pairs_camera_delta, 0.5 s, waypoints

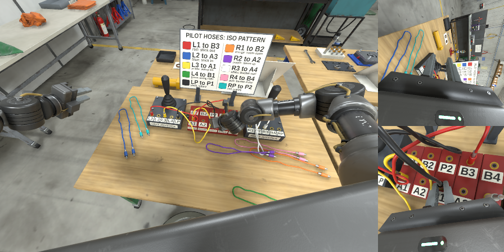R 137 -30 797, -20 -7 98, 96 -23 17, 13. L -401 -125 578, 19 -44 88, 51 -72 -47, 27. Base. Head -10 53. Camera 691, 0 -60 -80

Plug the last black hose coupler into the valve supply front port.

R: position x=+0 y=+0 z=+0 grip=+11 | L: position x=+0 y=+0 z=+0 | base forward=+0 left=+0 turn_left=+0.0
